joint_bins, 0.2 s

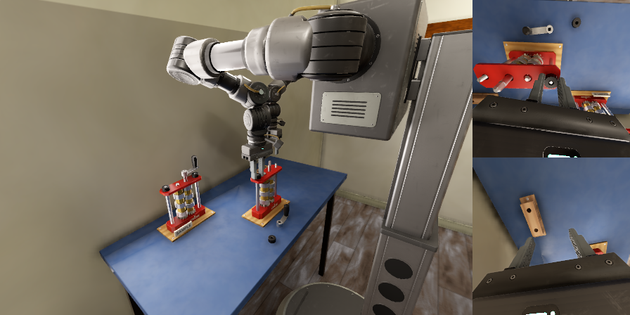R joints 91 27 -123 101 -57 -5 73, 491 -221 161, 0 1 -100, -100 1 0, 68. L joints 93 8 -121 128 -63 -16 -166, 341 107 195, 0 0 -100, 21 98 0, 26. Torso joints 861. Base. Camera -82 706 553, 61 -70 -37, -76 -64 -5

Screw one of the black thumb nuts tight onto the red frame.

128 128 128 128 128 128 128 158 128 128 128 128 128 128 127 82 128 128 128 128
